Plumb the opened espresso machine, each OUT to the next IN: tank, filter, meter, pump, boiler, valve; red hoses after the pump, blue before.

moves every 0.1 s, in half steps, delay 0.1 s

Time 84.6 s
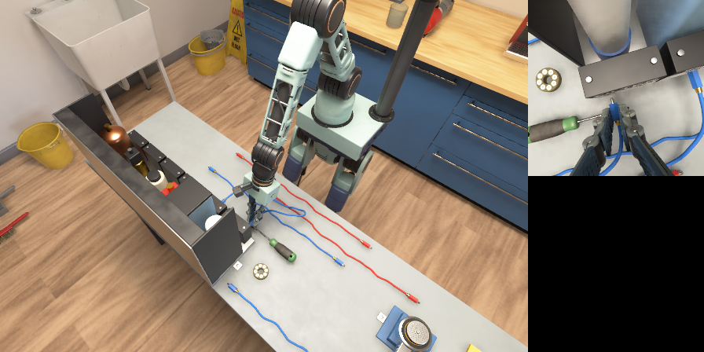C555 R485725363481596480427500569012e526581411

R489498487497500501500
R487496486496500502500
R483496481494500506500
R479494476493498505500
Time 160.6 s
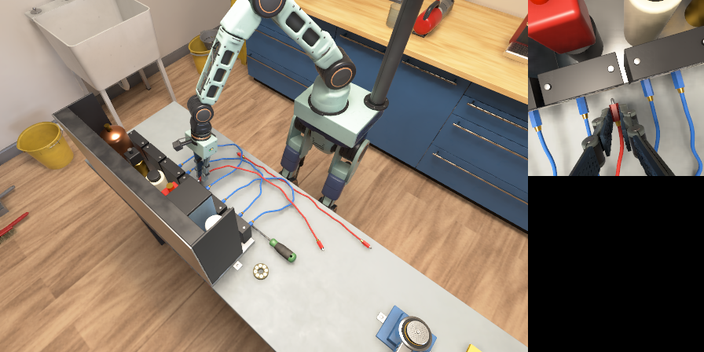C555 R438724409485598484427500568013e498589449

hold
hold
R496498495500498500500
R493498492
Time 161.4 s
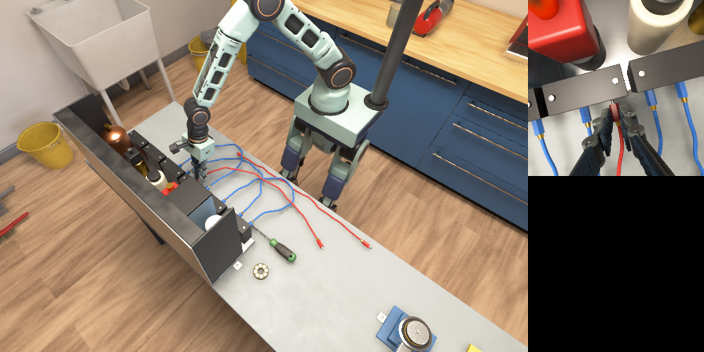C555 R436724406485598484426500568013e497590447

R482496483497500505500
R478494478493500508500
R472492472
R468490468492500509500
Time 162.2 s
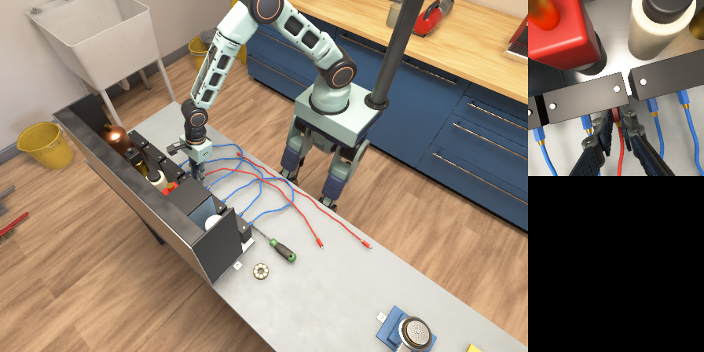C555 R434724405485597483427500568014e496592446

R478492478496500507500
R486494488498500503500
R496496495499500502500
R503498502500500500500
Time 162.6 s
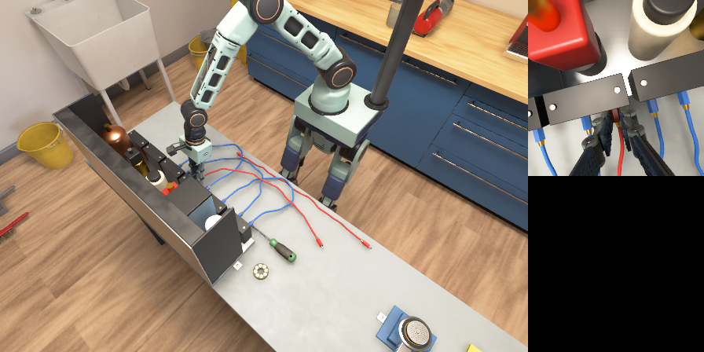C555 R434724405485598484426500568013e496591446

R505498503501500498500
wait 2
R502498501
R500498500500500500514
hold
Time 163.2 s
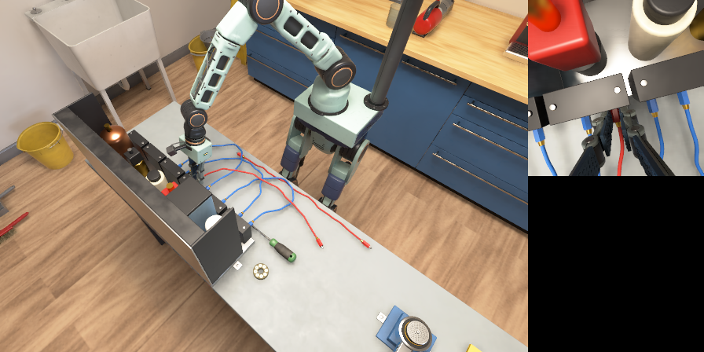C555 R434724405485598484426500568013e496591446

R500500500
hold
R500500500500500500505
R503490502
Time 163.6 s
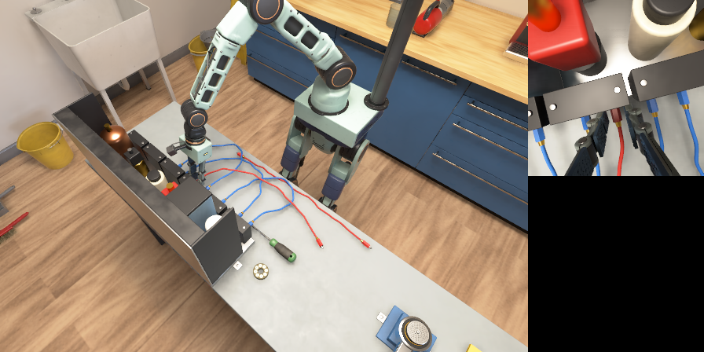C555 R434724405485598484426500568028e496591446

R508480507
R516466516500496500500
R527452522500490500500
R544448520500484500500
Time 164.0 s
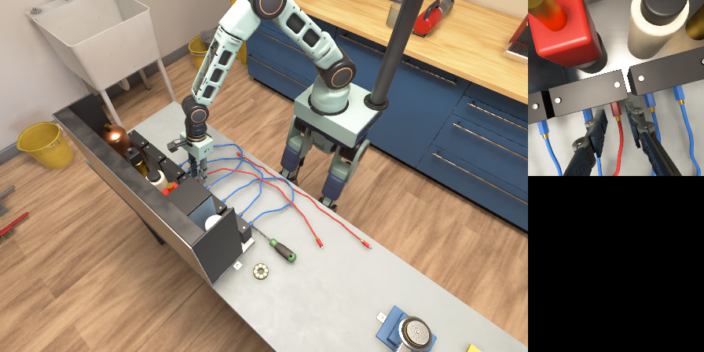C555 R436720406485598484426499567032e499588448

R558452508500480500500
R572466486500476500500
R582482466498474499500
R587494449498472499500
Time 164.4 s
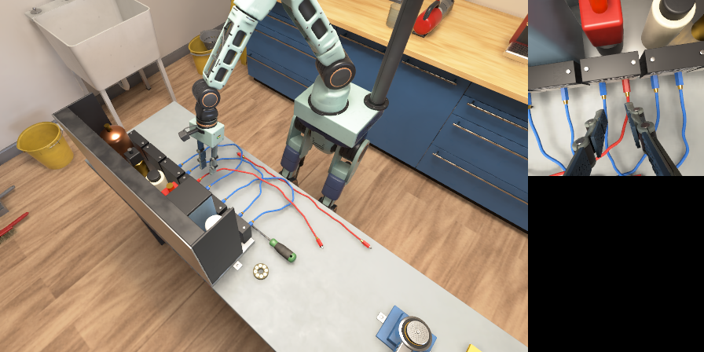C555 R448710408486597482417499556033e510579454

R589500441500472500500
R591502437500474500500
R592502440498474499500
R592500440498474499500
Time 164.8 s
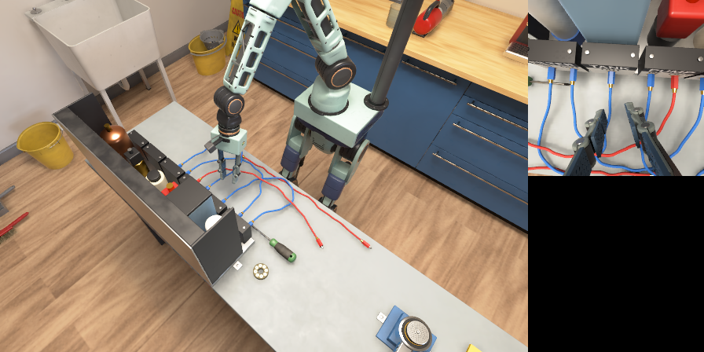C555 R468709395490597479407499538033e517576451

R593500438498472499500
R591500437498472499500
R593502438498472499500
R591502437498474499500
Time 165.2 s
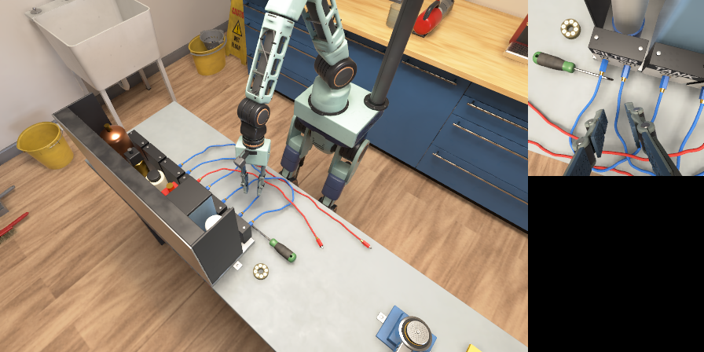C555 R488709382495597476402499518033e522574446

R590504439499474497500
R590512439499472497500
R589520441498472499500
R587530441498474499500
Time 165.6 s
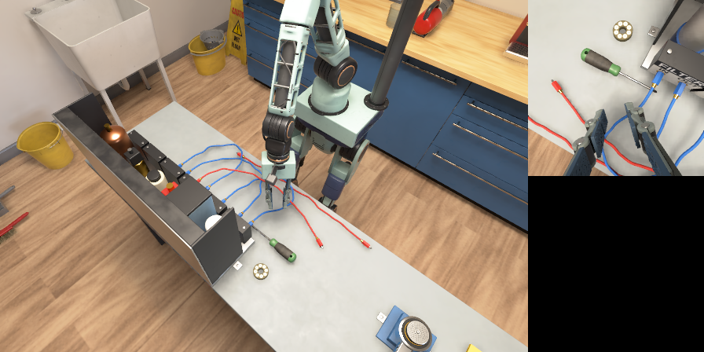C555 R508711369500597475400499497033e525575439

R586538443498474499500
R582544446498474499500
R577544447497474501500
R564540456498478499500
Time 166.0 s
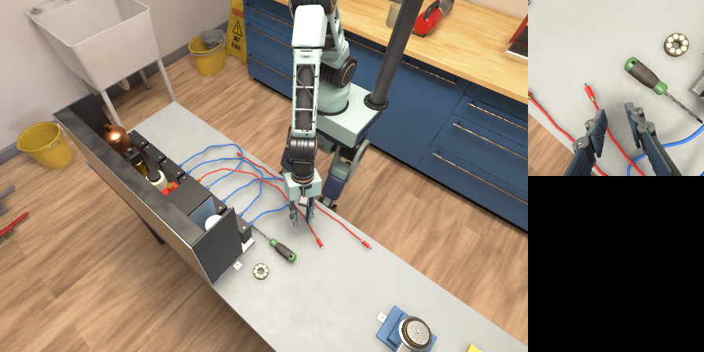C555 R526718356505597475402500478033e526580426

R552534465498484499500
R536524477498488499500
R521514487498492499500
R507506495
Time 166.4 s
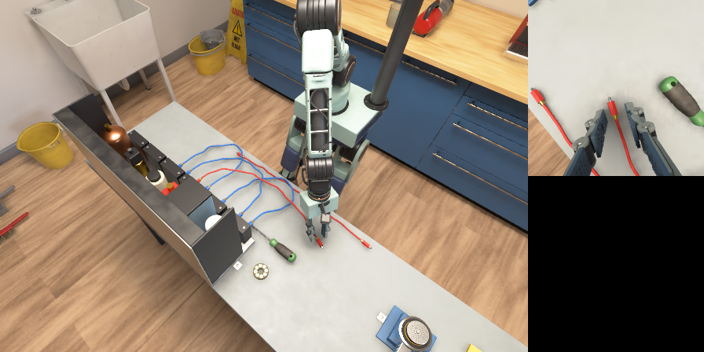C555 R538726348508597476406499465033e528586415

R501502498
hold
hold
R501510503500498500500
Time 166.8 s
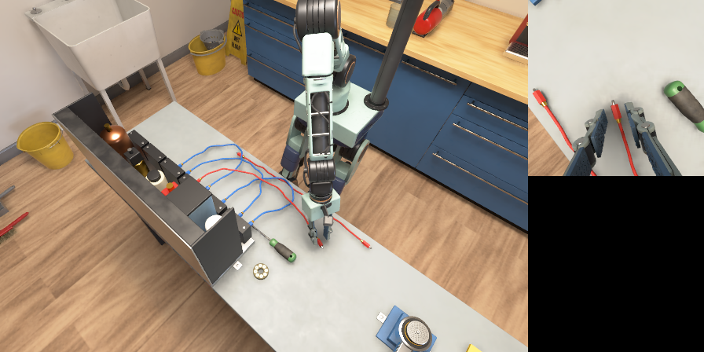C555 R539727348509596475407500464033e528587415

R502522504500496500500
R502534504500494500500
R501538503
R501532503500498500500
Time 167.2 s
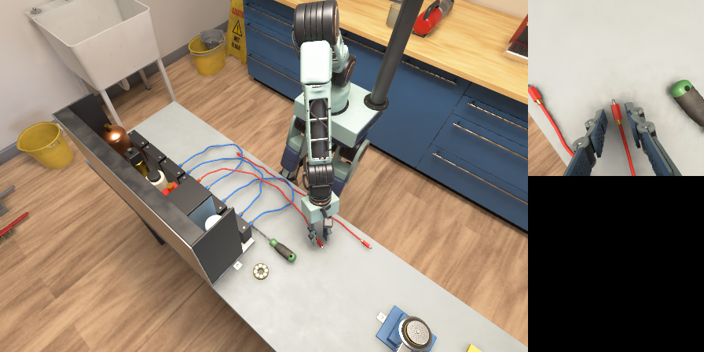C555 R540732348510596476408500461033e527589412

R499518502
R500508500
R500502500
hold
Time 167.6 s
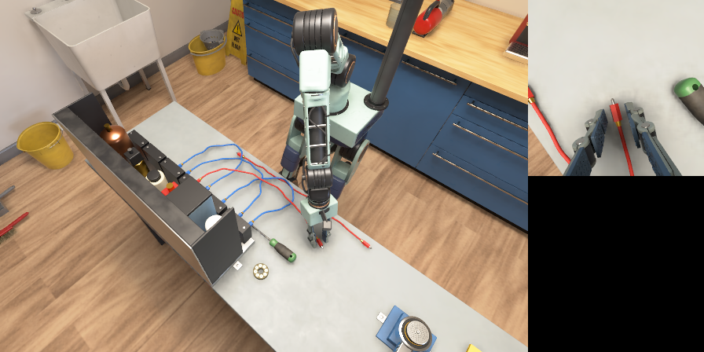C555 R540736349510596476408500460033e526592409

R500502500500500500468
hold
hold
hold
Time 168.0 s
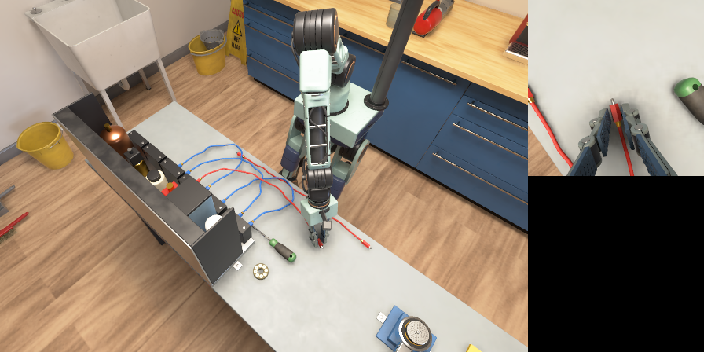C555 R540736349510596476408500460015e527592409

hold
hold
R498502499
hold
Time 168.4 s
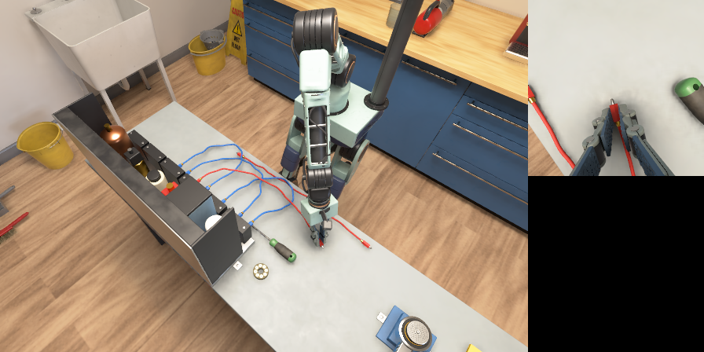C555 R540736349510596476408500460012e526592409

hold
R498494499
R497484501
R493466505500502500500
R483452513500506500500
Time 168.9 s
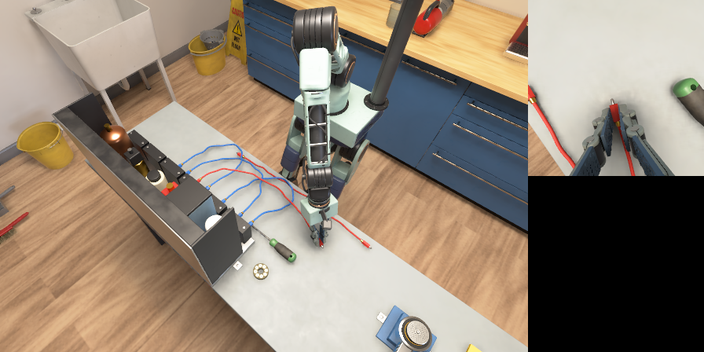C555 R539734349510596476408500460012e526591410

R468440523500510500500
R454434531500514500500
R442432541500518500500
R435432546501520498500
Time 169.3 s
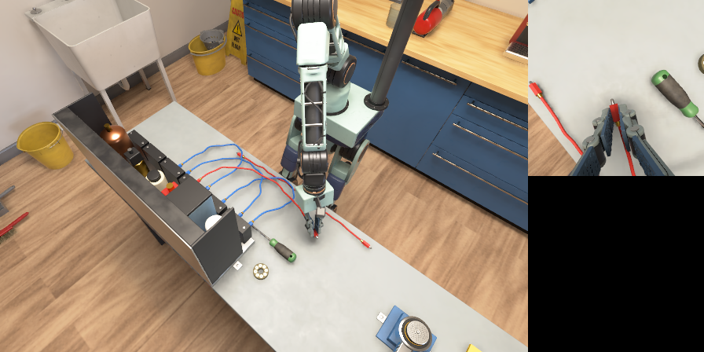C555 R533722353508596475406499467012e526583422

R433434549501522498500
R431436548500522500500
R433440549500522500500
R426444552502522501500
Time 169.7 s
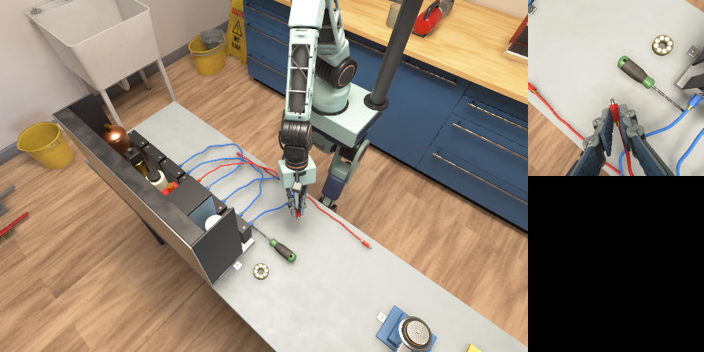C555 R516705365503596473401499485012e529573444

R425454554503522499500
R421460558500524500500
R420468560500526500500
R418470563502526501500
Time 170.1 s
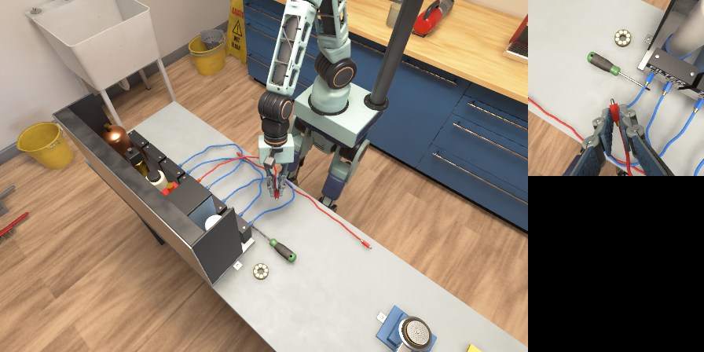C555 R502696375500596473400500500012e533570452

R416472562502526501500
R417472561502524501500
R416470562502526501500
R419470562502526501500
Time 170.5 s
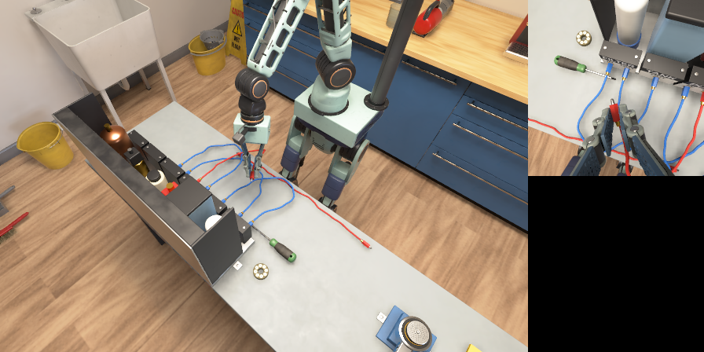C555 R484690389495596474402500519012e536568457

R419470562500526500500
R419472562500524500500
R418472563502524501500
R418472563502524501500
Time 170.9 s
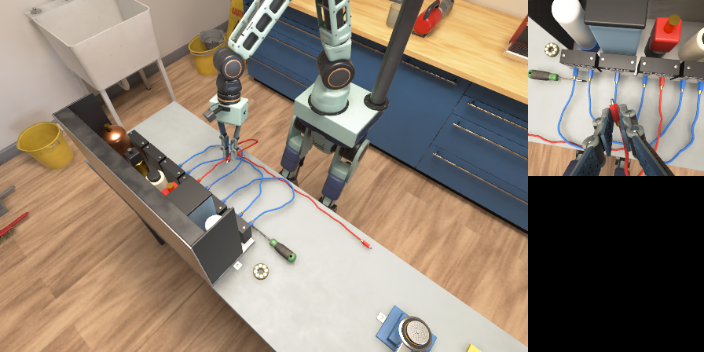C555 R466683403490596475407500537012e535568460

R418480563502524501500
R419492564502522501500
R421506565499518502500
R422516568499516502500
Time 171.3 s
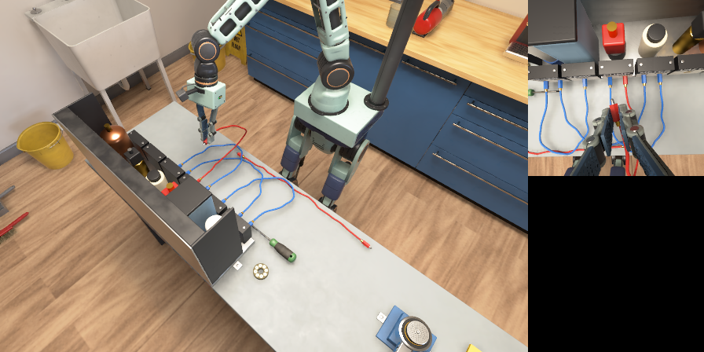C555 R448679417486597478415500553012e529570462

R422526571501514503500
R425530570502512501500e443524523
R426530568502512501500e441528526
R425530570499514502500
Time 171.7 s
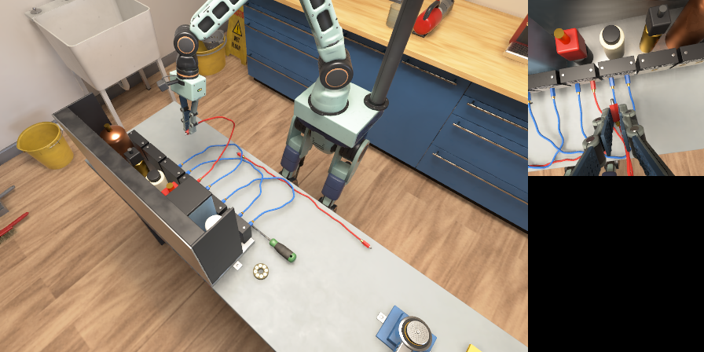C555 R431684432484596479421500562012e517574466

R423532569499514502500
R424532567502512501500
R426534568502512501500
R430538566501510503500
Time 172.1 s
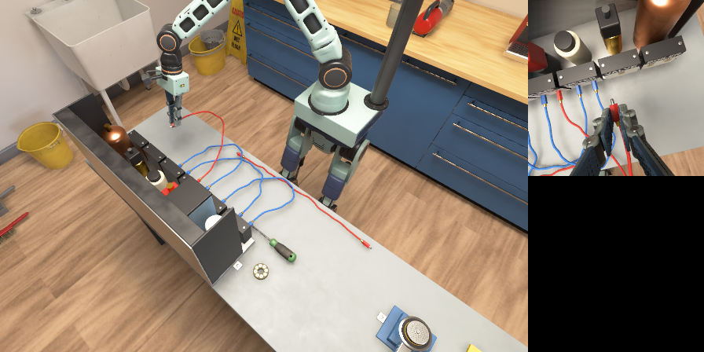C555 R415691447482597481427500569012e504582471

R441552558501506503500
R453564549
R466578536502498501500
R472586525503496499500
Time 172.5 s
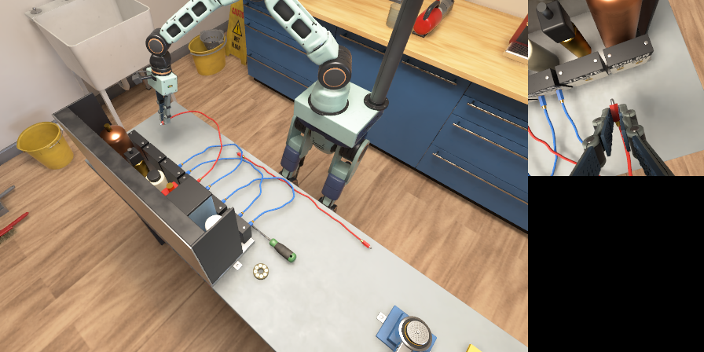C555 R402702460481597482431500572012e493593476

R473582507503494499500
R469570489503494499500
R466548476502494501500
R466532467
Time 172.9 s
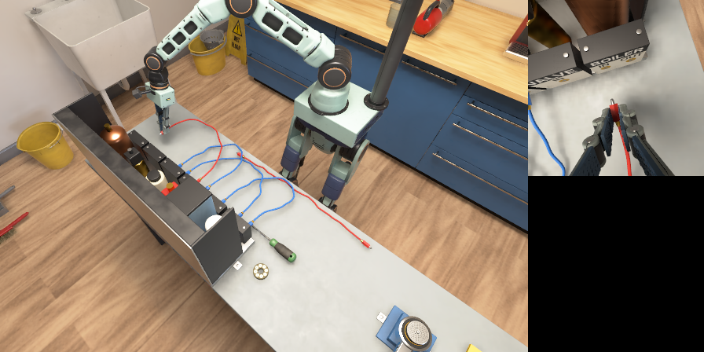C555 R396719462483597483428500569012e482605477

R471518467
R478508474500498500500
R485504482
R491502492
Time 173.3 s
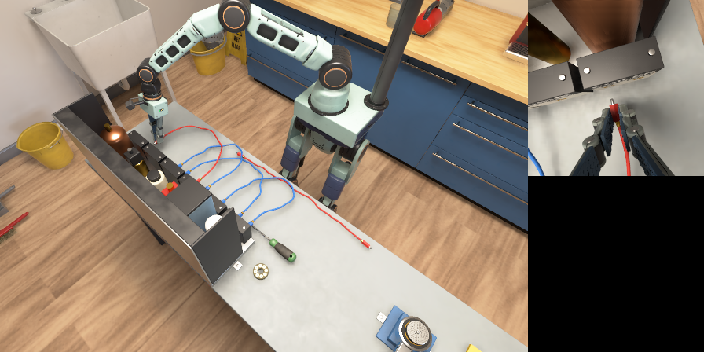C555 R389724456484597483426500568012e477613474

R498502496
hold
hold
hold
R496500495499502502500
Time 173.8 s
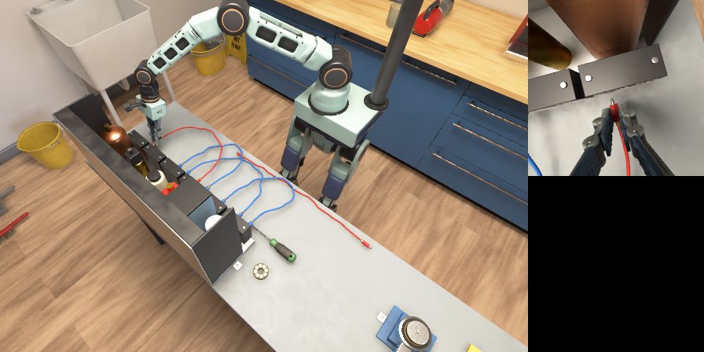C555 R388724454484597482426500567012e476614473

R493500492
R493500489
R490500490
R488498489499500502500
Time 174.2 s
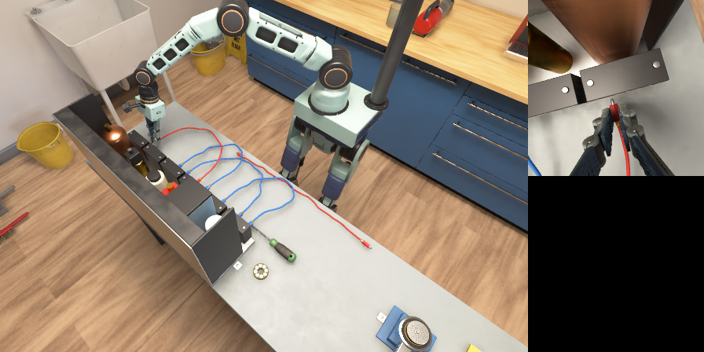C555 R387724453483597482427500568012e476615472

R487498486498500503500
R483496481497500505500
R481496477496500507500
R476494473493500508500
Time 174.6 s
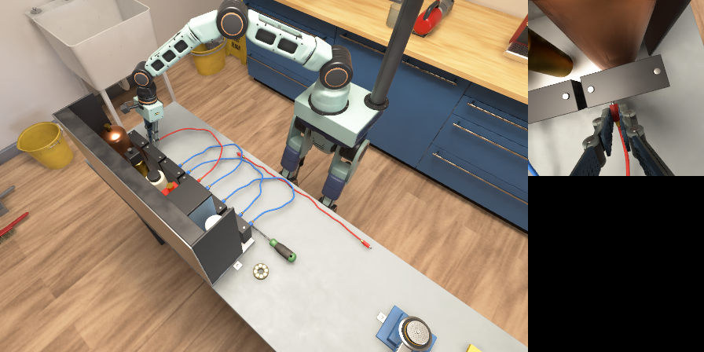C555 R386724452483597482427499568012e475616471

R471494467
R468492463493500508500
R467492461494502510500
hold
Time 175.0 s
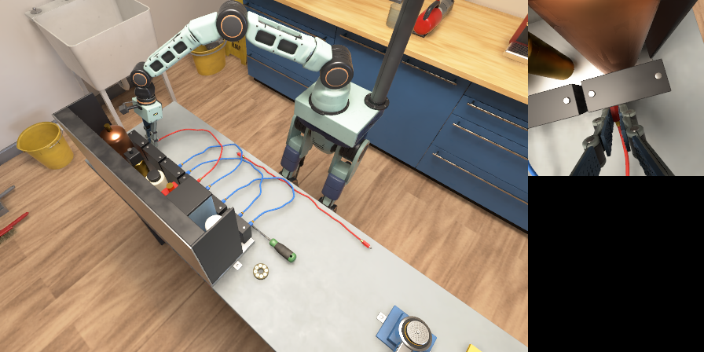C555 R385724451483597482427500568012e474618471

R472492468
R479494476496500507500
R487496486497500505500
R495498493499500502500
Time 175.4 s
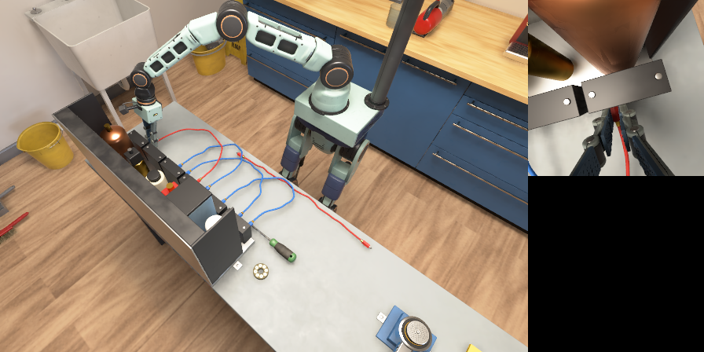C555 R385724451483597482427500569012e475617470

R502500501503500499500
R502500501
hold
R502500501
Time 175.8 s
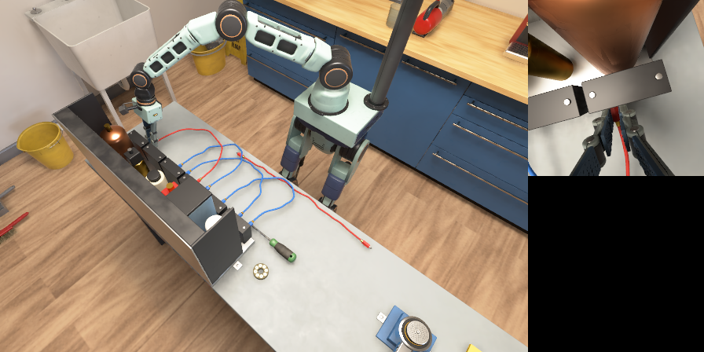C555 R385724451483597483427499569012e475617470

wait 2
R500500500500498500500
R500498500500498500516
R498498499
R500498500500500500500
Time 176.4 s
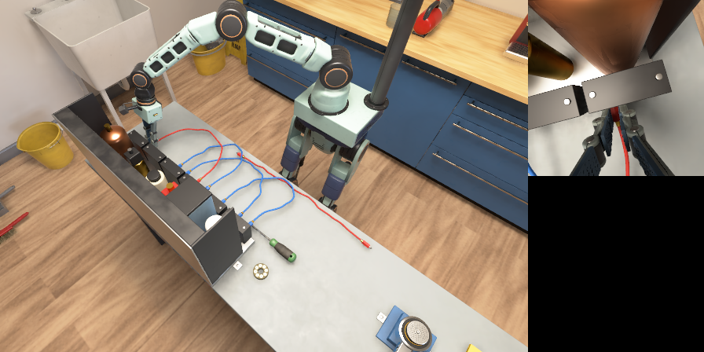C555 R385724451483597483427499568012e475617470

hold
hold
hold
R500498500500500500504
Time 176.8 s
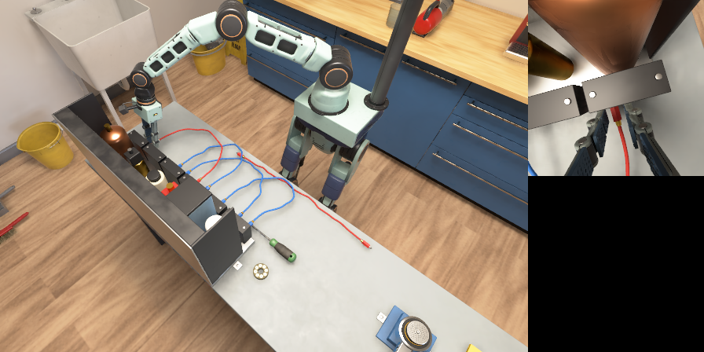C555 R385724451483597483427499568028e475617470

R502492501
R506482506
R516466516500498500500
R526454524500494500500
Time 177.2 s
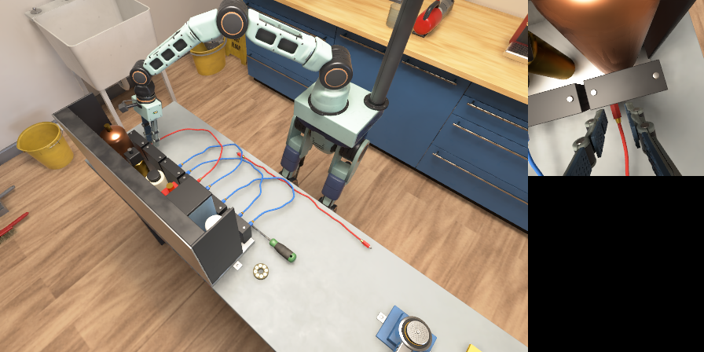C555 R386721452483597483427499568032e476615471

R541448521500488500500
R555450513498484499500
R569464491498482499500
R580480472500480500500
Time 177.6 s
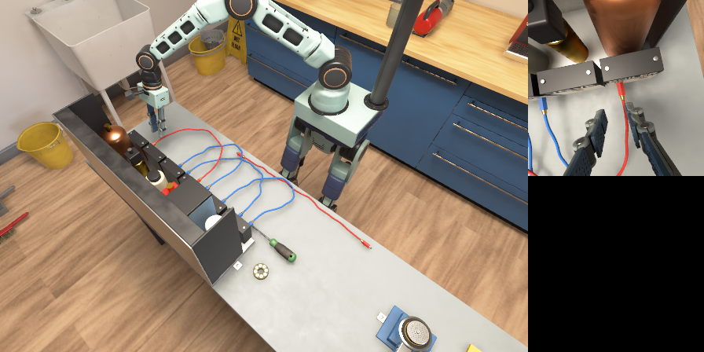C555 R395710456484597481421499561032e483604475

R586492455501480498500
R588498447501480498500
R590502443499480497500
R593502443499480497500
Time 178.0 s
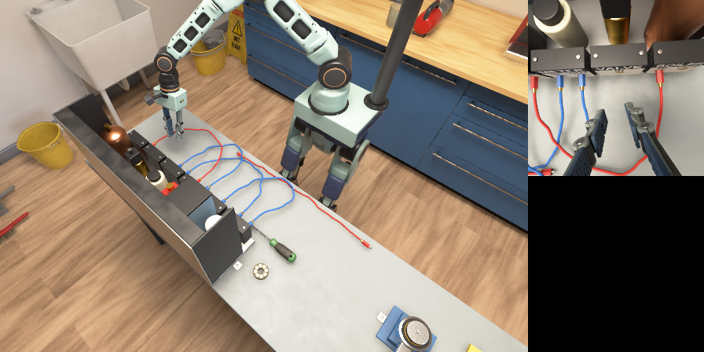C555 R414709445487597479413499549032e493592474

R589500445498480499500
R589500445500480500500
R592500444501480498500
R590500443499478497500
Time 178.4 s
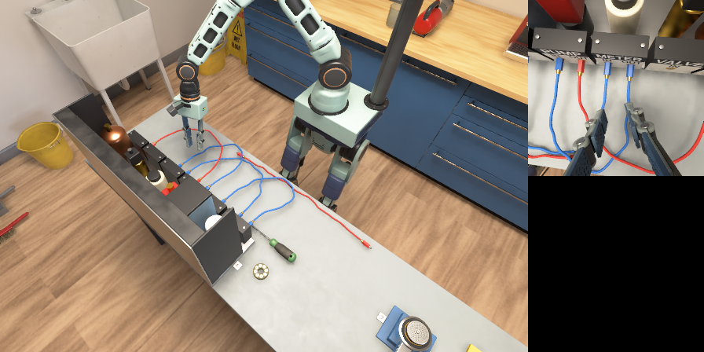C555 R434709433490597477406498535032e502584471

R589500445498478499500
R592500444498480499500
R593500443499480497500
R589500445501480498500
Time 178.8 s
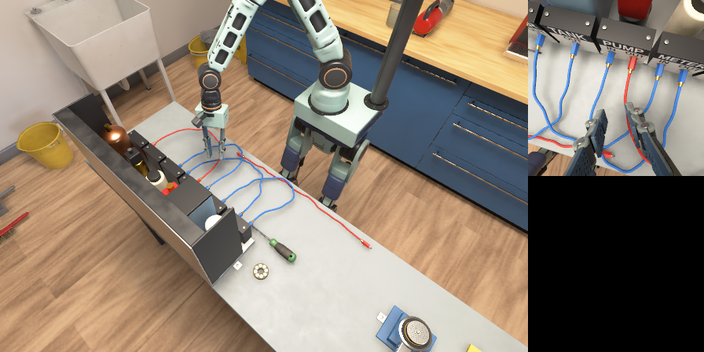C555 R454709421494597476402499520032e510578468

R590500443500480500500
R593500443498480499500
R592500444499480497500
R589500445499480497500
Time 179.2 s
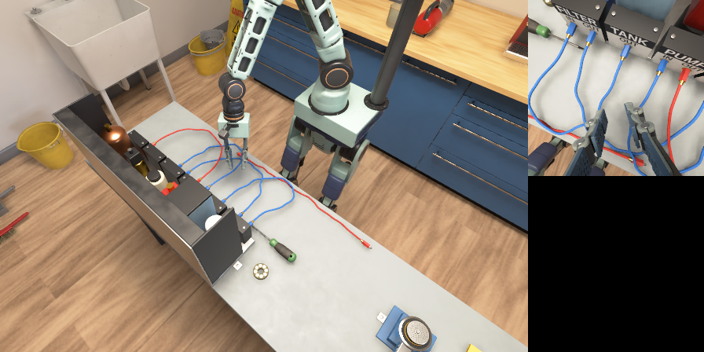C555 R474709409497597475400499505032e518574463

R592500444498480499500
R592500444498480499500
R592500444500480500500
R591500442501478498500
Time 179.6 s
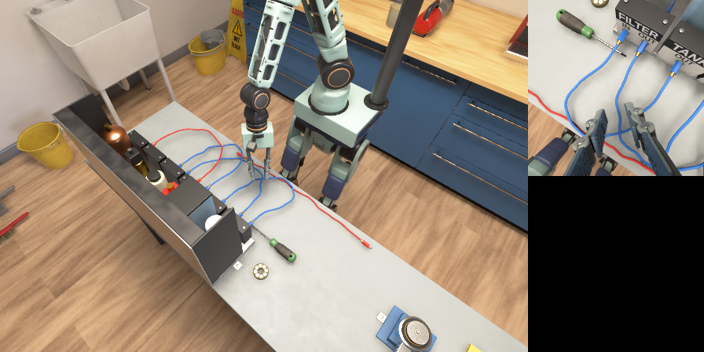C555 R493709397501597475400499491032e524572458

R590500443499478497500
R588502447498480499500
R592504444498480499500
R590506443498480499500
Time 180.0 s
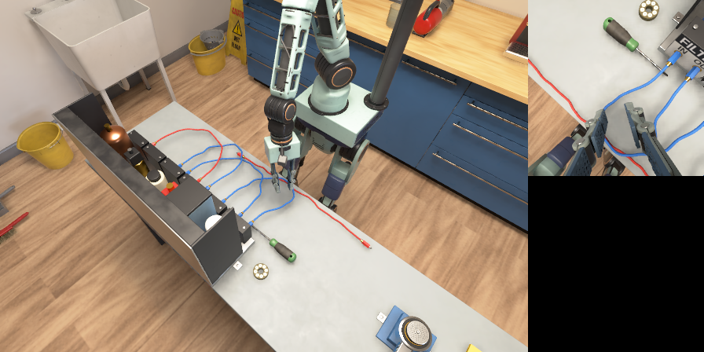C555 R513710385505597475403499475032e528571451

R590512443499480497500
R589516445499480497500
R588520447498480499500
R589522445498480499500
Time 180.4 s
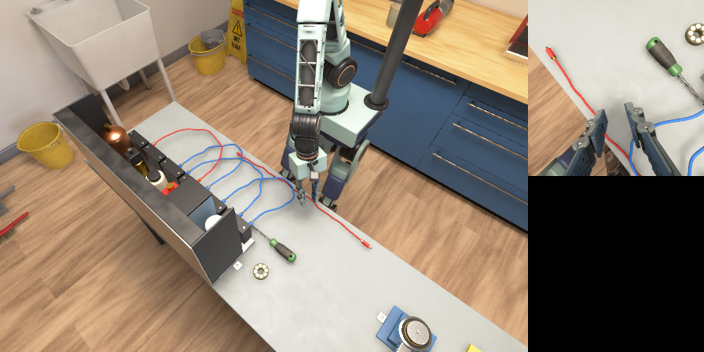C555 R533712372510597476408499461032e530573441

R589522445498480499500
R587522444498480499500
R587522449500480500500
R590524448500480500500
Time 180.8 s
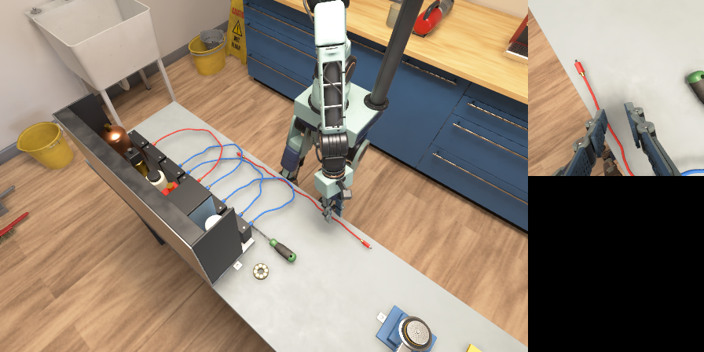C555 R553717360513597478415499447032e534577428

R585524448498482499500
R579526451498482499500
R567528460498484499500
R553526468498486499500
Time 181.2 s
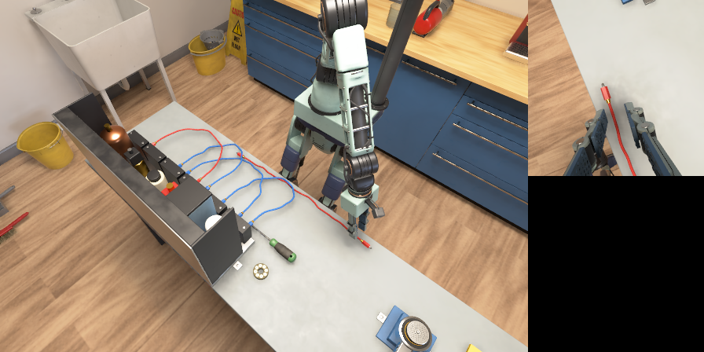C555 R572724349516597480424500435032e542585411

R535520479498492499500
R519512488498496499500
R507506495
R501502498500498500500
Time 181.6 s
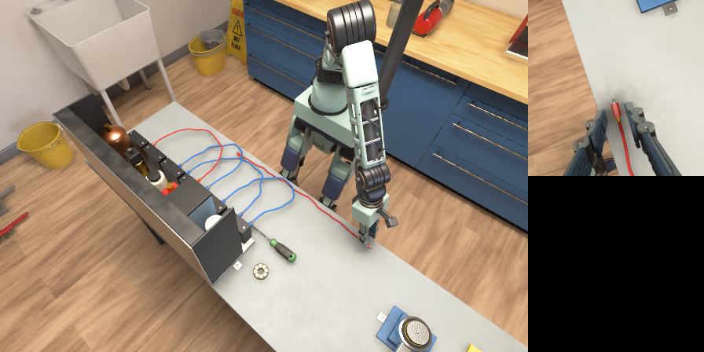C555 R578727345518596480427500432032e544588407

R500500500
hold
R500502500
R499510502
R498520503
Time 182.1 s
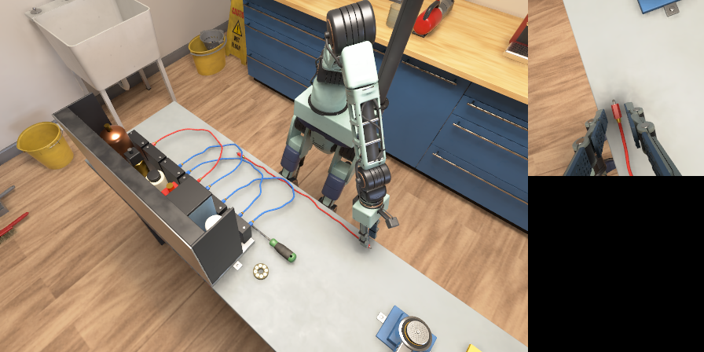C555 R578727345518597481427500431032e544589406

R500532504
R500538504
R501530503
R499520502
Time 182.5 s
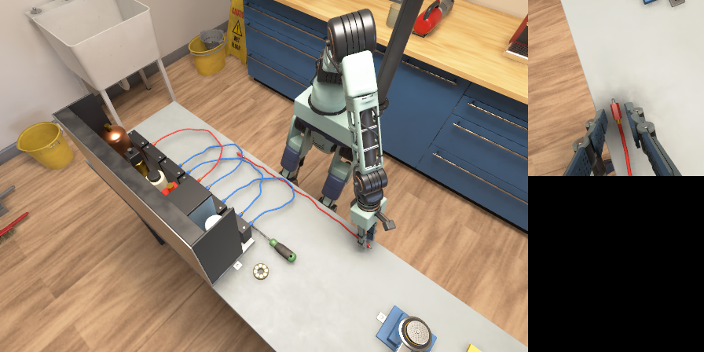C555 R578734346518597481427500431032e545593402

hold
hold
hold
R500502500500500500468
hold
